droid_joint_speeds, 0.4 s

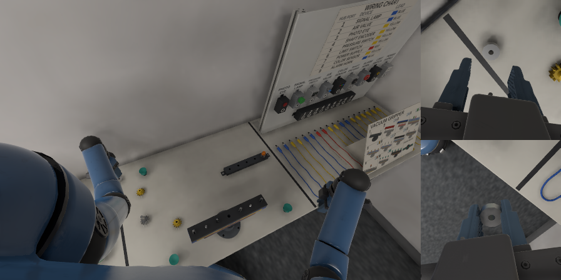R joints 13 13 94 0 -107 -104, 500 -316 142, 0 0 -100, 100 2 0, 27. L joints 53 24 67 0 -92 -55, 378 614 82, 0 -1 -100, -3 -100 1, 50. Torso joints 838. Base. Camera 102 24 908, 59 20 -78, 32 -95 0

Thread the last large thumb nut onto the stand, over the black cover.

[0.00, 0.00, 0.00, 0.00, 0.00, 0.00, 0.82, 0.00, 0.02, -0.20, 0.00, 0.18, 0.00, 0.47, 0.000, 0.000, 0.000, 0.000]
